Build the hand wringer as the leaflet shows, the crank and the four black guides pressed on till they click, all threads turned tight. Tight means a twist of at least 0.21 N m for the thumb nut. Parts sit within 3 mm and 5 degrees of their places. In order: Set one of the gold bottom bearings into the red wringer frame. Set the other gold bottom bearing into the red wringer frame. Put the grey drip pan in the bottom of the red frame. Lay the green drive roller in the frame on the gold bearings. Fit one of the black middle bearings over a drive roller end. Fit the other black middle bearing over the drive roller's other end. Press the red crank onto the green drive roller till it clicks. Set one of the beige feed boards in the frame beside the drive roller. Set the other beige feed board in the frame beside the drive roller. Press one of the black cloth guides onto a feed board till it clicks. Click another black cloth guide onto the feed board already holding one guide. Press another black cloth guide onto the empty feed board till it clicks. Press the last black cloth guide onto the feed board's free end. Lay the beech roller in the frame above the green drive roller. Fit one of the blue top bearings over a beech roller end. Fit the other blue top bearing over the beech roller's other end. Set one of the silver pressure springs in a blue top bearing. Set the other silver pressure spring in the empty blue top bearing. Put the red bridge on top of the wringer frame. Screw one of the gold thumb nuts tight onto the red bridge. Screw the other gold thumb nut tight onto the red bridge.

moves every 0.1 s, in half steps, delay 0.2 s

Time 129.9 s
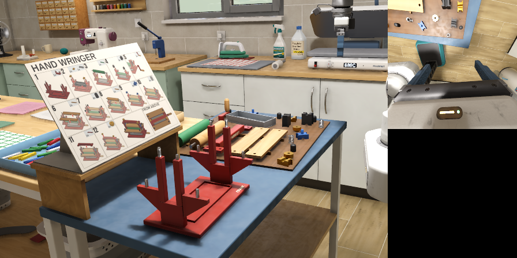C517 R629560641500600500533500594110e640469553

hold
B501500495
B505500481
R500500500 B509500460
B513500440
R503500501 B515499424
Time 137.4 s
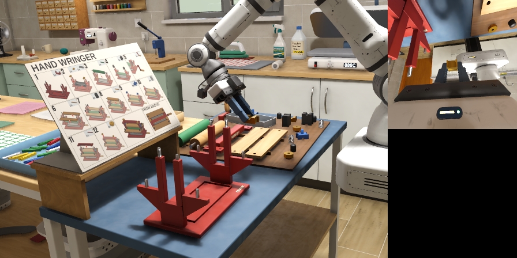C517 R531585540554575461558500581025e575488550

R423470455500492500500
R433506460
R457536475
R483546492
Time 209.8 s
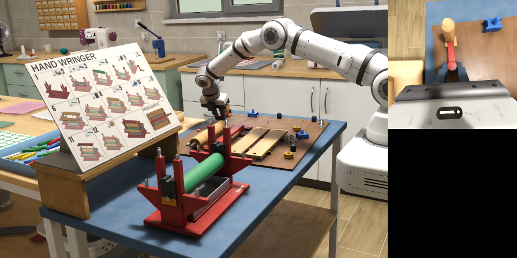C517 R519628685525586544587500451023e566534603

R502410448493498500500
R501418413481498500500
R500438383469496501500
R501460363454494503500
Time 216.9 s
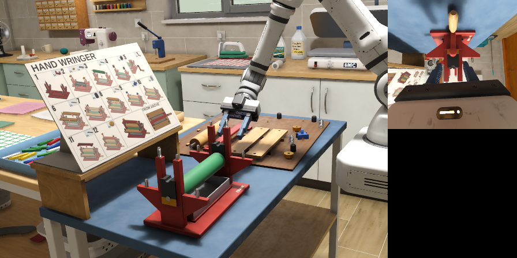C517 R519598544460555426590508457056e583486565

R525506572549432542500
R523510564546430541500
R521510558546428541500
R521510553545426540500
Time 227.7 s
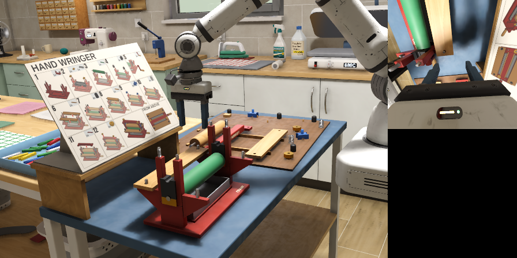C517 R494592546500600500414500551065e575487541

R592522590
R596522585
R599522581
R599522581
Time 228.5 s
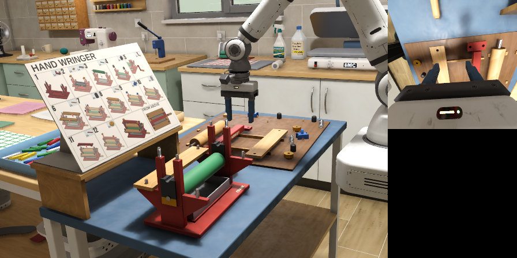C517 R532601583500600499413500550065e594477556

R595536579
R583552568
R565564555
R538564532
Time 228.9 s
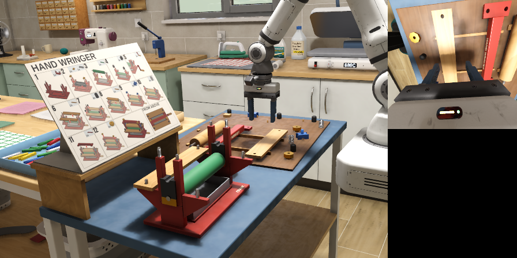C517 R552607599500600499413500549065e601476563

R514554515
R504532502
hold
hold
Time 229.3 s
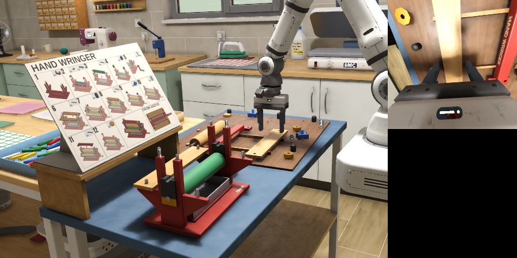C517 R559619605500600499413500549065e597480572

hold
hold
hold
R500514500
R500530500
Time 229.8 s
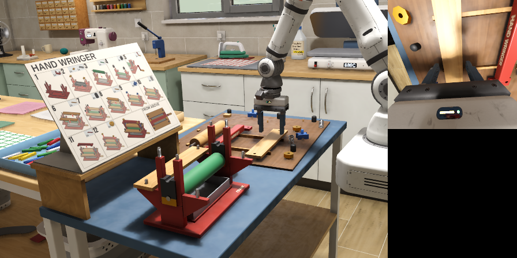C517 R559620605500600500413500549065e596481573

R498536501
R500528500
R500516500
hold
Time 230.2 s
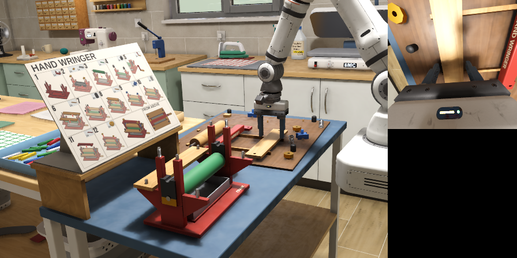C517 R559625605500600500413500549065e593483575

hold
R500500500500498500460
R502500499500498500460
R500500500500500500460
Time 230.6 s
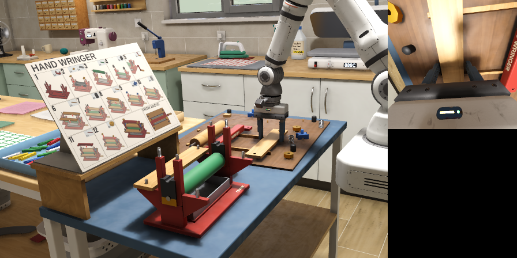C517 R559627605500600500413500549065e592485577

R500498500500500500460
R500498500500500500490
R500500500500500500490
R500500500500500500490
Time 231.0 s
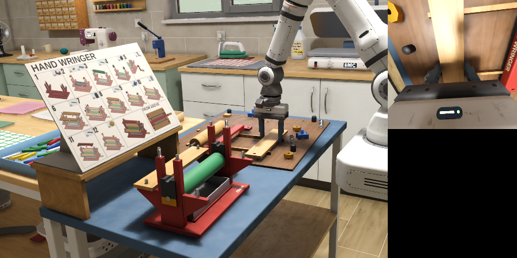C517 R559627605500600500413500549055e592485577

hold
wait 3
R499474498
R499448496
R500422478
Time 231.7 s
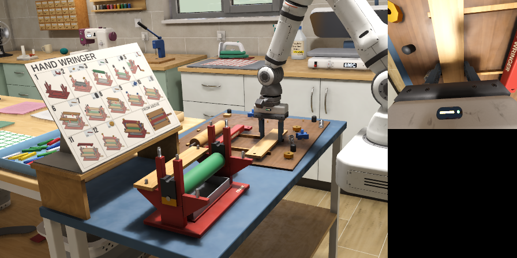C517 R559627605500600500413500549055e592485577

R500412457
R497414426
R495428398
R495450379
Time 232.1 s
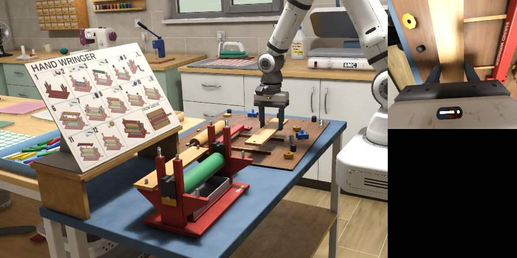C517 R559613601500600500413500549055e601477567

R495466372
R491478370
R488482369497502499500
R481484369
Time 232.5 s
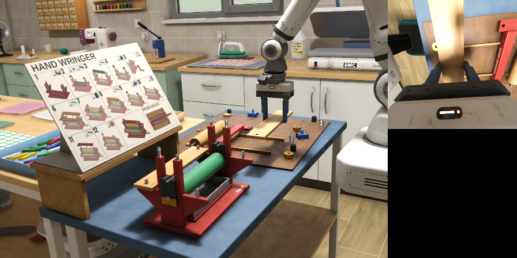C517 R558601578500600501413500549055e611470551

R472482370
R462482372
R454482375
R444484379
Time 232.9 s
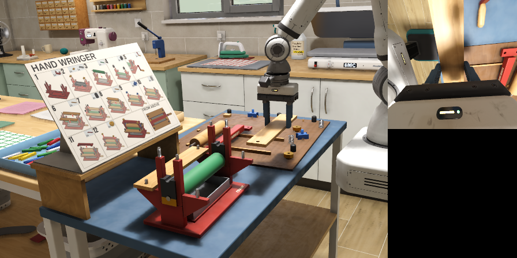C517 R555598551501600501413500549055e616469542

R437484381
R430484386500502500500
R423484390
R417488394
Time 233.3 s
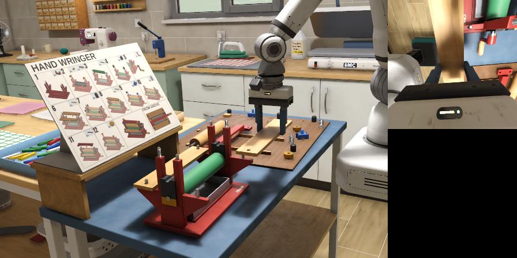C517 R544594527501600501413500549055e611470536

R413496399
R410514420
R412532445
R431542478
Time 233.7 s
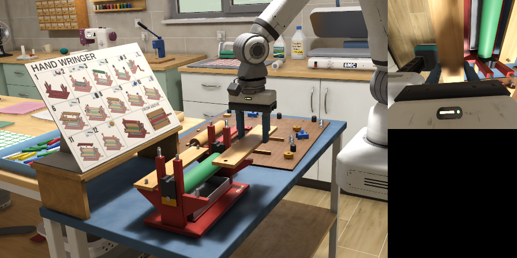C517 R529592505501600501414500550055e598475527

R453542502
R478526510
R492510505498500501500
hold
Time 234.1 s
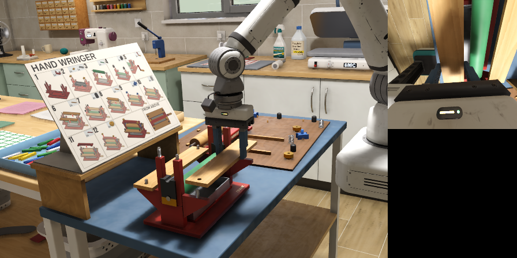C517 R515599498501600501414501550055e584482522

hold
hold
R502504499
R502508499
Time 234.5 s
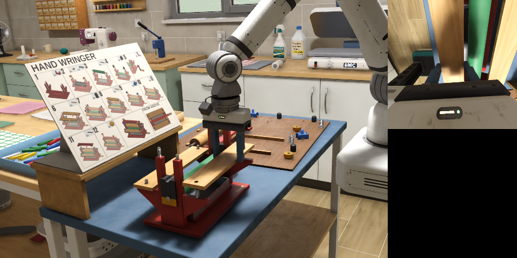C517 R514600499501600500414501550055e583483522

R502510499
R500510500
R500510500
R500508500
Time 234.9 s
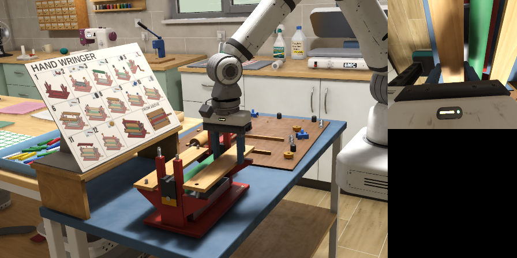C517 R514602499501600500414501550055e583484522

R500508500
R500510500
R500510500
R500510500
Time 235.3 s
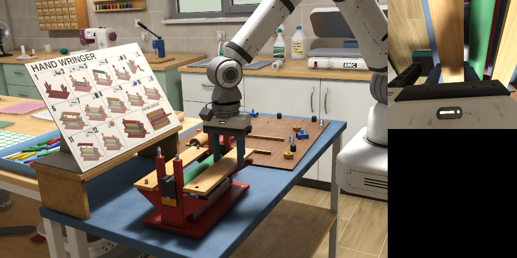C517 R514604499501600500414501550055e582484521

R500510500
R500510500
R500510500
R500508500
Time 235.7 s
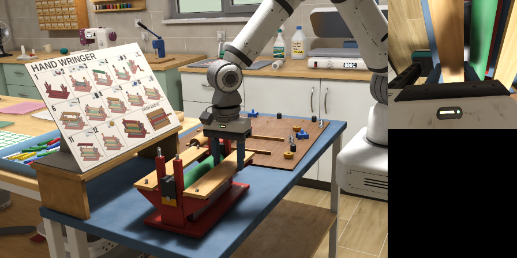C517 R514606499501600500414501550055e580485521

R500504500
hold
hold
R500500500500500500510
hold
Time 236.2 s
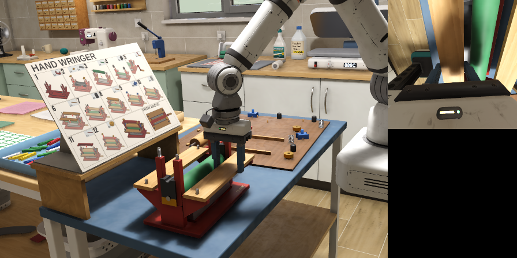C517 R514608499501600500414501550055e579486521

hold
hold
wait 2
R503474501
R509448506500502500466
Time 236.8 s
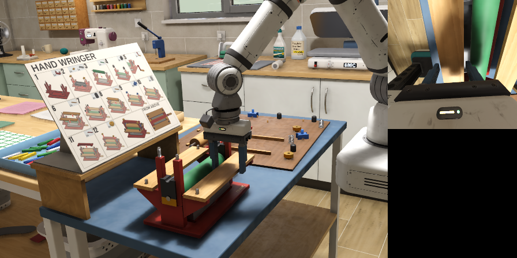C517 R514608499501600500414501550065e579486521

R540438529500506500500
R574450552500514500500
R598472570500526500500
R607494576500540500500
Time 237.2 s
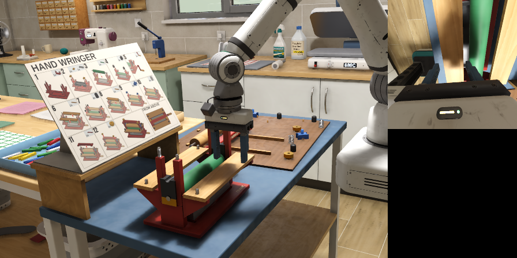C517 R517600501501600500414501552063e586481523

R609510582500552500500
R606516586500562500500
R600516595500568500500
R592516600502574499500
